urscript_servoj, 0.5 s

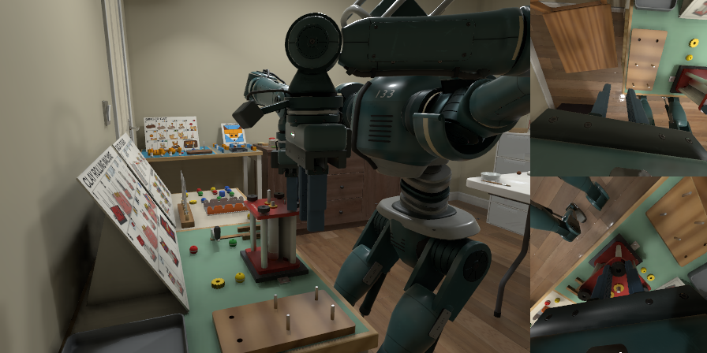R joints 104 -3 -99 88 -75 81 -62, 371 105 161, 0 0 -100, 48 88 0, 24. L joints 126 63 -120 96 -74 91 19, 454 370 227, 0 0 -100, -17 -99 0, 29. Torso joints 365. Base. Camera 633 746 372, -29 -93 -22, -95 30 -1
servoj([1.8123, -0.0583, -1.7263, 1.5417, -1.3168, 1.4131, -1.0832]) # right
rq_move(199) # right
servoj([2.1934, 1.1010, -2.0903, 1.6683, -1.2955, 1.5953, 0.3316]) # left
rq_move(189) # left
set_torso([0.365])
set_base([0.000, 0.000, 0.0000])

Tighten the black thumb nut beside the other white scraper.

servoj([1.8974, -0.0744, -1.8124, 1.5419, -1.2240, 1.3253, 0.0543]) # right
rq_move(254) # right
servoj([2.1924, 1.1004, -2.0904, 1.6662, -1.2951, 1.5952, 0.3301]) # left
set_base([0.000, 0.000, 0.0001])
